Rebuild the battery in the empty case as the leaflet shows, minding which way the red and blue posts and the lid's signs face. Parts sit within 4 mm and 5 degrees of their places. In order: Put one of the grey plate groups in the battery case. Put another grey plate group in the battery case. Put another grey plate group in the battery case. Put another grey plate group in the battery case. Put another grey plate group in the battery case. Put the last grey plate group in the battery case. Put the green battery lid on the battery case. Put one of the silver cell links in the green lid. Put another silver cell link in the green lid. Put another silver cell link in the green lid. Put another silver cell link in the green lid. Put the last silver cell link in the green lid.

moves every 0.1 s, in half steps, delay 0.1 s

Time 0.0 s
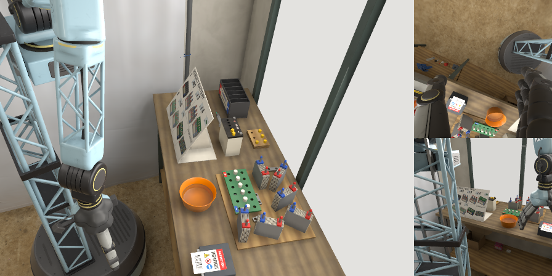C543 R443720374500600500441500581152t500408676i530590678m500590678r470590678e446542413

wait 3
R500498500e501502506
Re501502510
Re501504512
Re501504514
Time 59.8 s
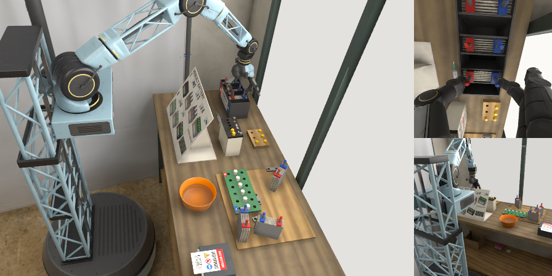C543 R566756620501600500598499521067t500453676i530601675m500543678r470600675e492616564

Rt500507499i500502499m500490498
Rt500499500i500499500m500500501
Rm500501500
Rt500499500i500498501
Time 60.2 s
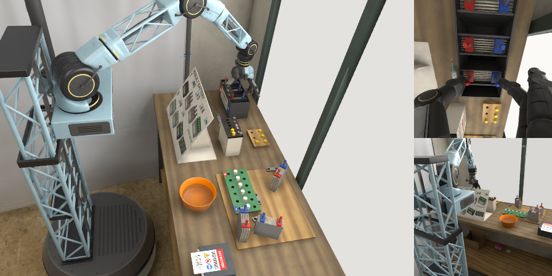C543 R566757620501600500598499521071t500451676i530602674m500545678r470600675e492617565

Rm500500499
Rt500498500i500506497m500503500r500506497
Rt500494500i500511493m500508500r500512493
Rt500490500i500513491m500509500r500512492
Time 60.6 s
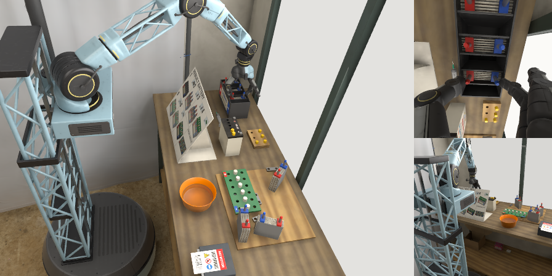C543 R566757620501600500598499521074t500449676i530604673m500547678r470604673e492617565

Rt500493500i500510493r500509494
Rt500498500i500510492m500503500r500512490
Ri500510492r500513489
Ri500505496
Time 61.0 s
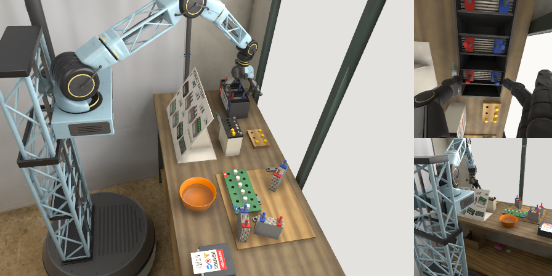C543 R566757620501600500598499521089t500442676i530617664m500554678r470615665e492617565

Ri500505496
Ri500504496r500507494
Rr500507494
Ri500503497
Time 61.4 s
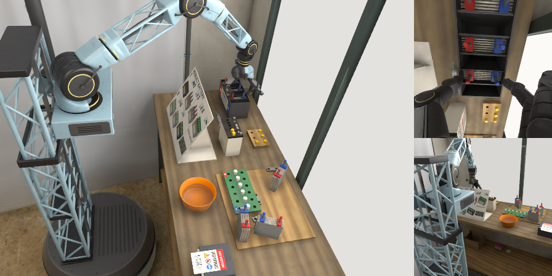C543 R566757620501600500598499521088t500443676i530622660m500555678r470620661e492617565

R500498500i500505496r500504496
R500488500r500502498
R499476498i500503497r500502498
R497466491500504500500r500504496
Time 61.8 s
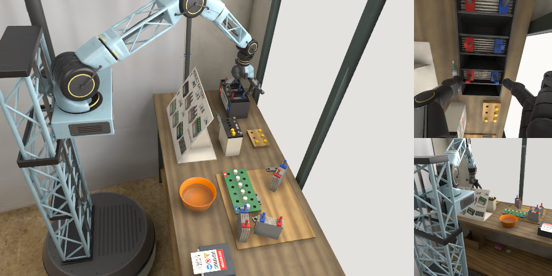C543 R566756620501600500598499521088t500443676i530625657m500555678r470622659e492617564

R496464476500512500500
R500470451500524500500
R504480425501536502500
R513490401501548502500
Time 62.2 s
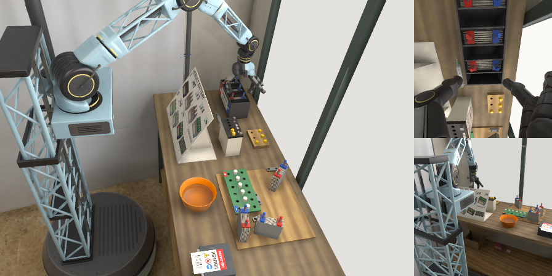C543 R566749613501600500600499509088t500443676i530625657m500555678r470622659e490610562

R521494387500558500500
R530494382500562500500
R537494380501562502500
R542494380501562502500
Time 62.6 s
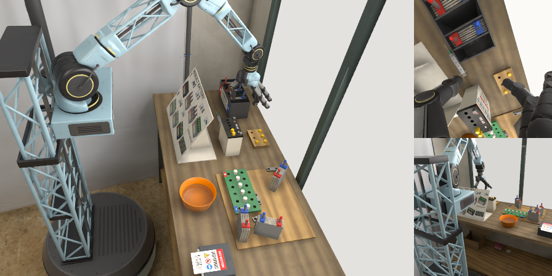C543 R571748589501600501594499467088t500443676i530625657m500555678r470622659e490603554

R542494380498562501500
R540494383498562501500
R538494381498562501500
R541496378500562500500
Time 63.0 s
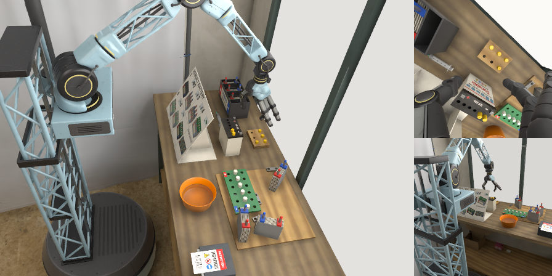C543 R579746564500600500570500428088t500443676i530625657m500555678r470622659e493601546

R542494380500562500500
R540494383500562500500
R540496383498560501500
R540496383498560501500
